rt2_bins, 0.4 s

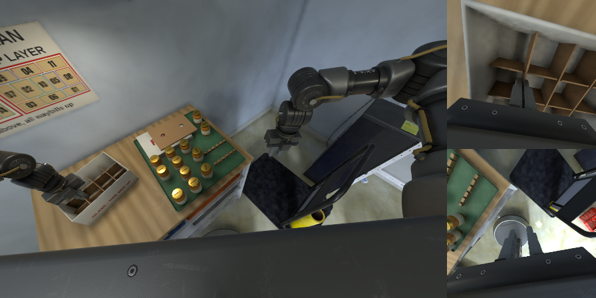R 440 -240 222, 0 0 -100, 0 -100 0, 22. L 381 601 59, -2 -3 -100, 80 -60 0, 2. Base. Head -5 55. Camera 122 -6 728, 57 -5 -82, -8 -100 0

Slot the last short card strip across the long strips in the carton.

0 128 128 128 128 128 128 204 128 128 120 128 128 128 255 128 128 128 128 128
